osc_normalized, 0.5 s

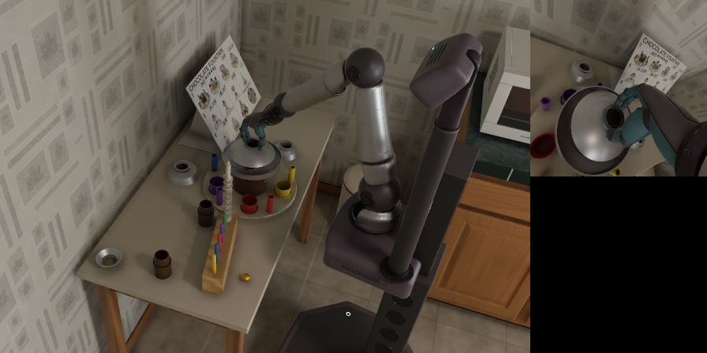R 527 -149 203, 0 -1 -100, 94 -34 0, 49, tips 15 14 124, 24 78 125, 6 78 125, -10 43 56, -22 42 51. Base. Camera -116 1192 1398, 30 -68 -67, -89 -46 7

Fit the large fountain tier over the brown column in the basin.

[0.002, -0.004, -0.124, 0.000, 0.000, 0.000, 0.28, 0.000, 0.000, 0.000, 0.000, 0.000, 0.000, 0.000, 0.000, 0.000, 0.000, 0.000, 0.000, 0.000, 0.000, 0.000, 0.000, 0.000, 0.000]
